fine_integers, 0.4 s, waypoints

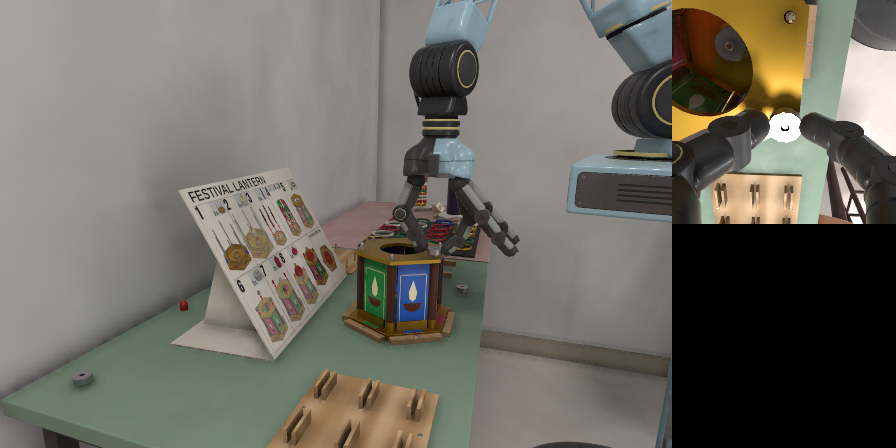R 357 335 168, 0 0 -100, -97 -23 0, 21, tips 0 -23 175, 30 123 159, 0 22 178, -30 119 162. Camera 88 1027 357, 55 -81 -21, -82 -57 0
35674,33527,16820,-24661,19427,-46,2112,0,-2273,17530,3034,12287,15873,0,2168,17819,-3034,11930,16172

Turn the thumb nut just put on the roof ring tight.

35653,33606,16901,-14622,27812,-61,540,0,-1741,17306,3034,11058,16848,0,826,17346,-3034,11006,16839
